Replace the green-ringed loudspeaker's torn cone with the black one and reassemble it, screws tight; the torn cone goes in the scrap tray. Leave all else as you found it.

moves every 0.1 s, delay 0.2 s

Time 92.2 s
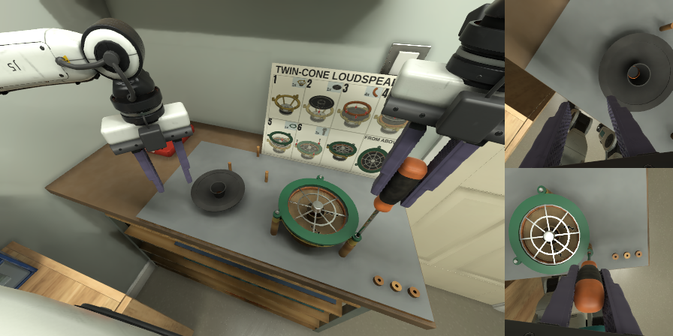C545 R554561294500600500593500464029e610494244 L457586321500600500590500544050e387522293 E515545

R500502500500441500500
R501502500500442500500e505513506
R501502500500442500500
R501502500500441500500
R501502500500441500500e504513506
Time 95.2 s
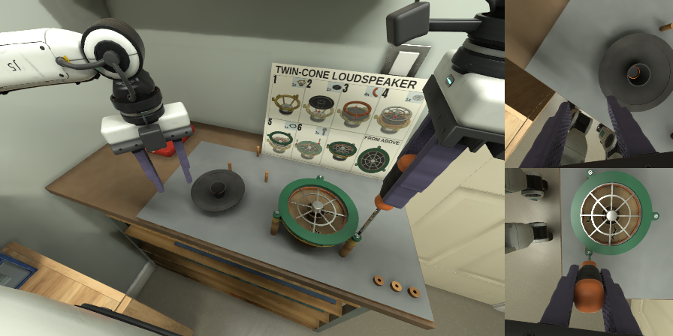C545 R554560294500600500563500578029e611497246 L457586321500600500590500544050e387522293 E515545

R500500500500557500500
R501500501500557500500e492485492
R501500500500557500500
R501499500500558500500
R500500500500558499500e489484492
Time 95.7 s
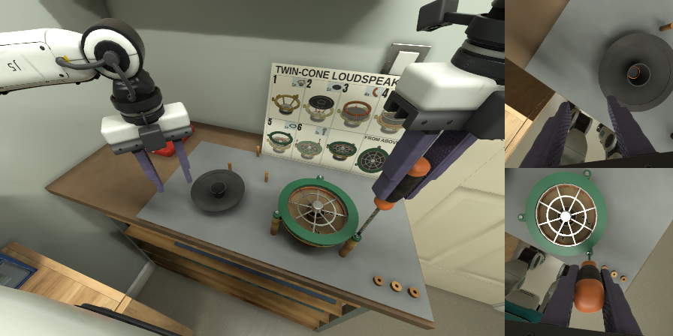C545 R554560294500600500598500480029e608490241 L457586321500600500590500544050e387522293 E515545

R500500500500557499500
R500500500500557500500
R501500500500553500500
R501503499500533500500
R500505500500512500500
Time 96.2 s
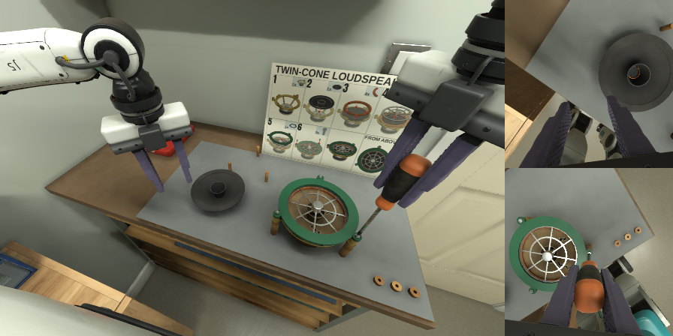C545 R554560294500600500528500404029e602482237 L457586321500600500590500544050e387522293 E515545

R500504500
hold
hold
R500502501500475500500
R500502501500451500500
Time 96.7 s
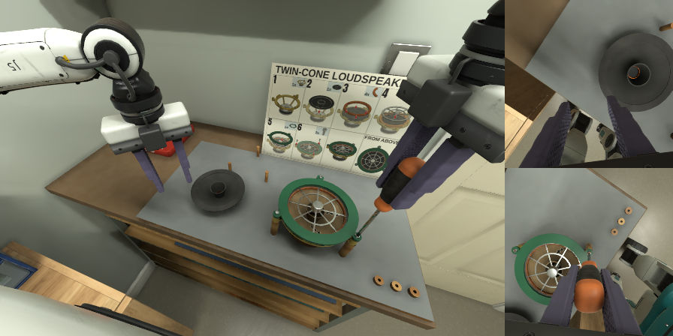C545 R554561294500600500508500400029e602481237 L457586321500600500590500544050e387522293 E515545

R500502501500442500500
R500502500500441501500
R500502500500441501500e511516508
R500502500500442500500
R500502500500442500500
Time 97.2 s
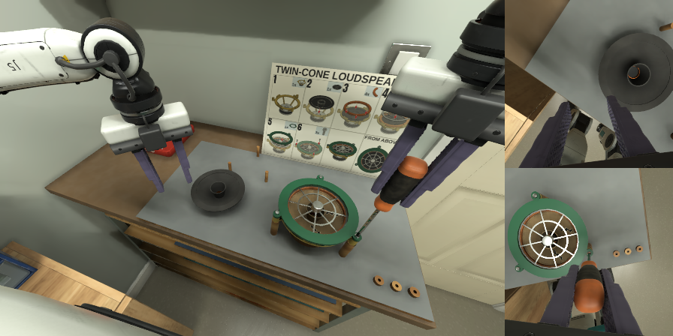C545 R554561294500600500589500454029e608490242 L457586321500600500590500544050e387522293 E515545

R500502500500441500500
R501502500500441500500e507514506
R501502500500441500500
R501502500500441500500
R501502500500441500500e505513506
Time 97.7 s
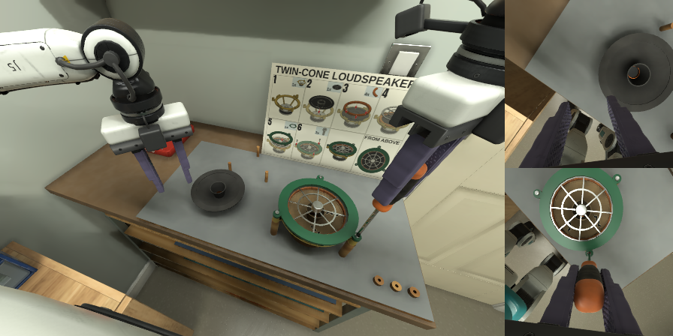C545 R553561294500600500582500558029e611498246 L457586321500600500590500544050e387522293 E515545

R501502500500442500500
R501502500500442500500
R501502500500441500500e504513506
R501502500500441500500
R501502500500441500500
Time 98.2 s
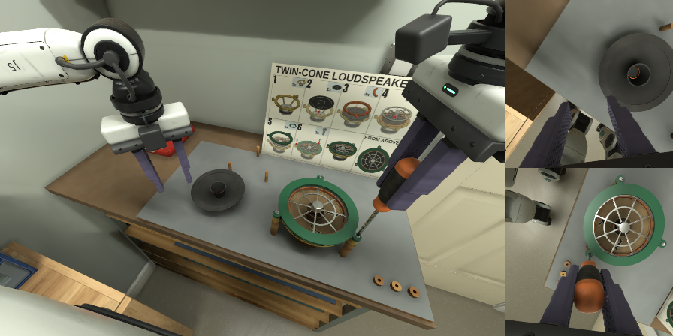C545 R553561293500600500486500599029e614505250 L457586321500600500590500544050e387522293 E515545

R502502500500441500500e502512505
R502502501500442500500
R501502501500442500500
R501502501500441500500e501512506
R501501501500445500500
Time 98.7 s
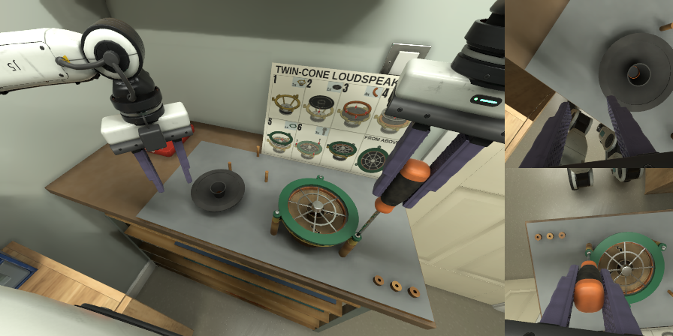C545 R554561293500600500406500534029e615511253 L457586321500600500590500544050e387522293 E515545

R501499501500466500500e502503500
R501496500500491500500e500491495
R500495500501522500500e499484492
R499496500501546500500e498484492
R499498500500555500500e498487493
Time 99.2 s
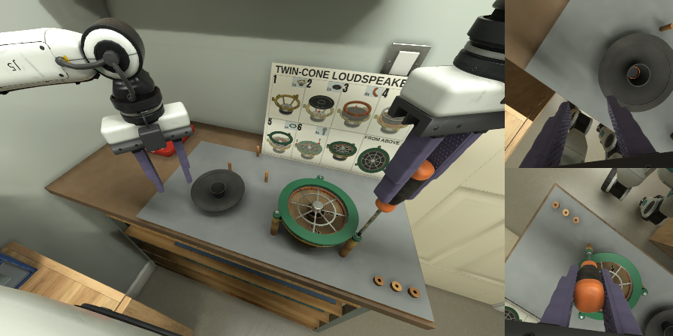C545 R554560293500600500400500498029e614510252 L457586321500600500590500544050e387522293 E515545

R500499500500557500500
R500500500500557500500
R499500500500557501500e498487493
R499500500500557501500
R500500500500558500500
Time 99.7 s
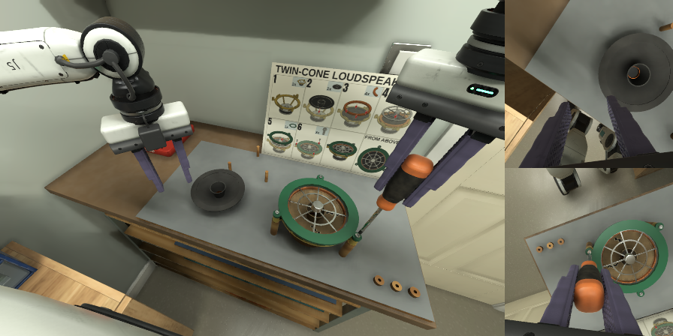C545 R554560293500600500450500587029e613503248 L457586321500600500590500544050e387522293 E515545

R500500500500558500500e495487494
R500500501500557500500
R500500501500557500500
R500500501500557500500
R500500501500557500500
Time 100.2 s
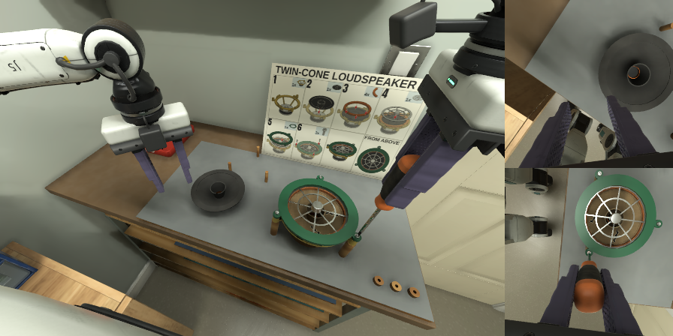C545 R554560294500600500554500584029e611497245 L457586321500600500590500544050e387522293 E515545

R500500500500558500500
R500500500500558500500e492485492
R500500500500557500500
R501499501500557499500
R501500500500557499500e489484491
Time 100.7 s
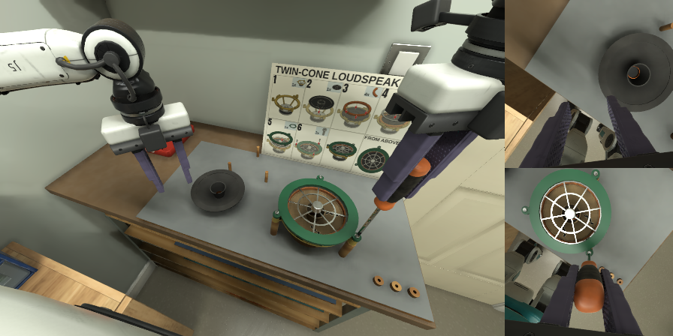C545 R554560294500600500600500491029e608490241 L457586321500600500590500544050e387522293 E515545

R500500500500557500500
R500500500500558500500
R501500500500558500500e494491495
R501500500500553500500e498497497
R500503499500533500500
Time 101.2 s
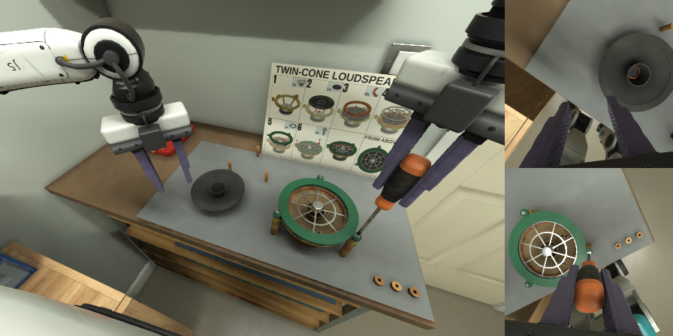C545 R554560294500600500537500407029e603482237 L457586321500600500590500544050e387522293 E515545

R500505499
hold
R500502500500500500500
hold
hold
R500502501500476500500
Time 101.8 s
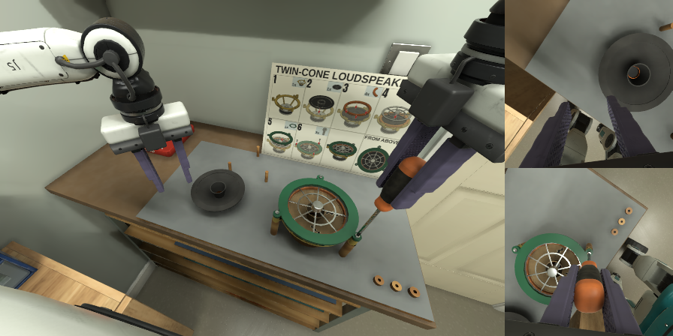C545 R554561294500600500509500400029e602482237 L457586321500600500590500544050e387522293 E515545

R500502501500452500500
R500502501500444500500
R500502500500444500500
R500502500500443500500
R501502500500443500500e509514507
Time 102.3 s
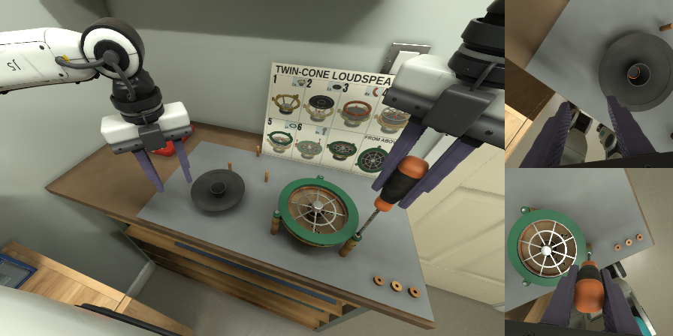C545 R554561294501600500575500434029e607488241 L457586321500600500590500544050e387522293 E515545

R501502500500443500500
R500502500500443500500
R500502500500443500500e506514507
R501502500499443500500
R501502500500443500500
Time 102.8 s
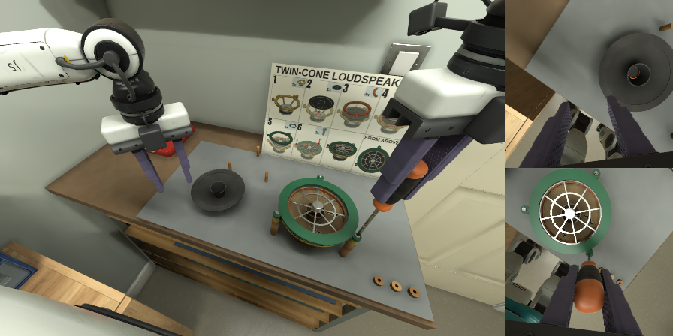C545 R553561294500600500594500534029e611496245 L457586321500600500590500544050e387522293 E515545

R501502500500443500500e505513506
R501502500500443500500
R501502500500443500500
R501502500500443500500e503512506
R501502500500447500500
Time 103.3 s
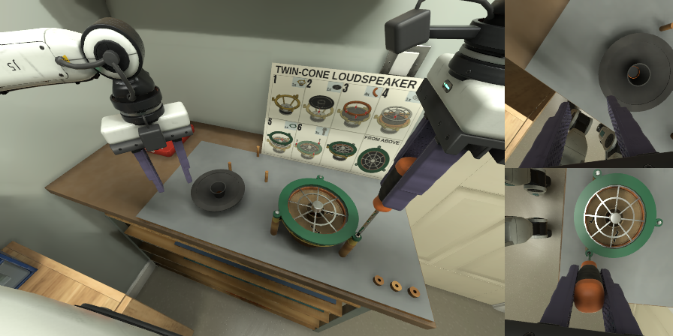C545 R553561293500600500516500599029e613503249 L457586321500600500590500544050e387522293 E515545

R501502500500467500500
R501502501500487500500
hold
hold
R500499500500501500500
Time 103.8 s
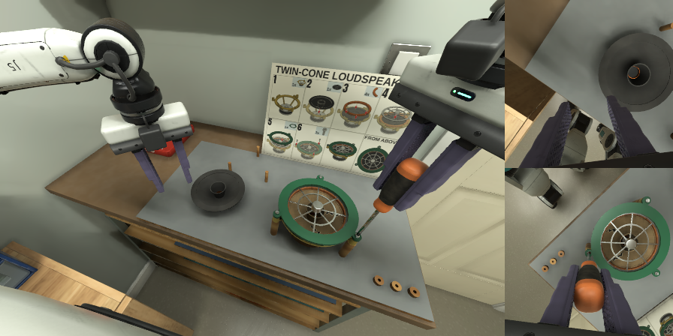C545 R554561293500600500466500594029e614506250 L457586321500600500590500544050e387522293 E515545

R500495501500505500500
R500486502500518500500
R499480503500532500500e493483496
R498482510500545500500e489481498
R496488518500553500500e485482503
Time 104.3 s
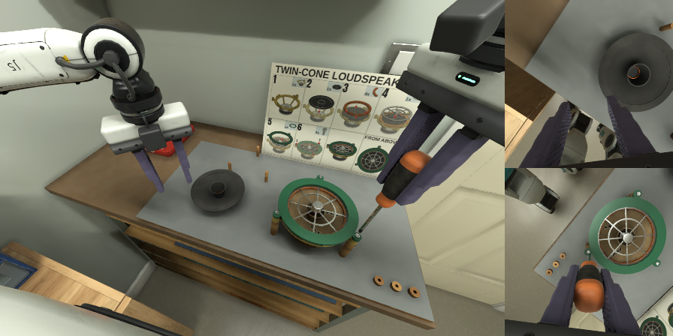C545 R553556294500600500492500600029e612502249 L457586321500600500590500544050e387522293 E515545

R495494525500556500500e482485507
R494498529501557499500e480487510
R494500531501557499500e478488512
R494500531501557500500e477489512
R495500531501558500500e477491511
